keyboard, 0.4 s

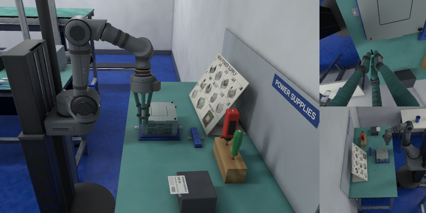R -51 575 908, 2 99 -16, 83 8 55, 12. Base. Camera 688, 1 48 88, 100 -3 0

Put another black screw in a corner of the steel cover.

> d4 r9 w19 k1 e1 x2
